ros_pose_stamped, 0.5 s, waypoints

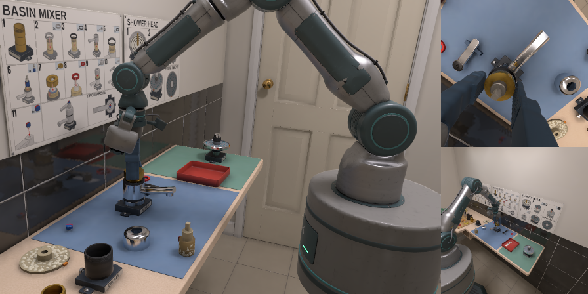R 627 -23 111, 0 -1 -100, -18 98 -1, 51. Base. Camera 396 845 472, 1 -95 -30, -100 -3 7
pose: {position: {x: 0.6274, y: -0.0230, z: 0.1106}, orientation: {x: 0.088, y: -0.996, z: 0.004, w: 0.002}}
gripper: {position: 0.0506}
base: {forward: 0.0000, left: 0.0000, turn_left: 0.000}

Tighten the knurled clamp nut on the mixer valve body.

pose: {position: {x: 0.6520, y: -0.0335, z: 0.1093}, orientation: {x: -0.432, y: -0.902, z: -0.003, w: -0.005}}
gripper: {position: 0.0449}
base: {forward: 0.0000, left: -0.0001, turn_left: 0.000}
